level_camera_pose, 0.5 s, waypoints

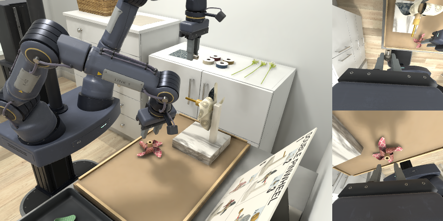R -37 506 706, -22 91 35, -84 0 -54, 36. L 102 306 896, 1 100 0, -61 0 -79, 19. Base. Camera 600, 2 51 86, 100 -3 0
R491627426478591535416500446036 L526576474501600500439500421019 B500500500

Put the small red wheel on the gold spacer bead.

R491636426478591536416500446036 L526576474501600500439500421000
